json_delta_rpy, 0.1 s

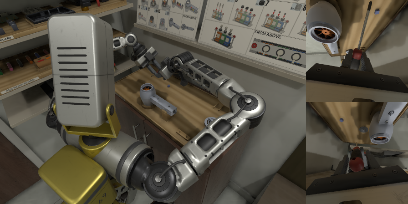R 507 70 213, 34 72 -61, -94 18 -30, 52. L 522 101 189, 13 -63 -77, 93 -18 31, 26. Base. Camera -110 -346 683, 58 47 -67, 56 -82 -9

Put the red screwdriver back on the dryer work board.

{"right": {"position": {"x": -4.6, "y": -9.5, "z": 7.9}}, "left": {"grip": 0.15}}
